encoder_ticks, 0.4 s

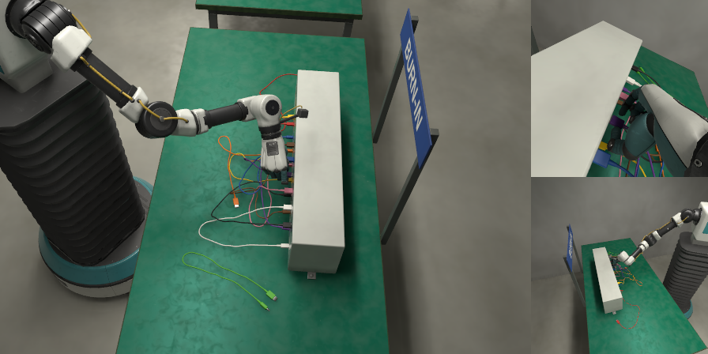R joints 10 46 60 6 -90 132, 287 -723 112, 15 -26 -96, -81 -58 3, 13, tips 18 26 108, 18 63 109, 7 45 63, -10 42 57, -22 41 51. Torso joints 439. Base. Camera -458 -1180 1344, 47 33 -82, 62 -79 3
2165,2575,2727,2111,1029,3555,13,18,26,108,18,63,109,7,45,63,-10,42,57,-22,41,51,439,0,0,2048

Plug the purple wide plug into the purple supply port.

2153,2577,2742,2117,1022,3562,13,18,27,107,17,67,108,7,44,73,-10,40,64,-21,38,57,439,0,0,2048
